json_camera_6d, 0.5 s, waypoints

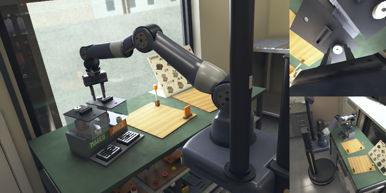R -228 1 1174, 14 92 37, -91 27 -33, 39. Base. Camera 620, -13 -92 -37
{"arm": {"position": [-0.228, 0.001, 1.174], "rotation": [0.400, 0.289, -0.869, -0.906, 0.265, -0.329], "gripper": 0.039}, "base": [0.000, 0.000, 0.000]}

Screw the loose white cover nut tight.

{"arm": {"position": [-0.228, 0.001, 1.174], "rotation": [0.972, -0.051, -0.227, -0.190, 0.390, -0.901], "gripper": 0.039}, "base": [0.000, 0.000, 0.000]}
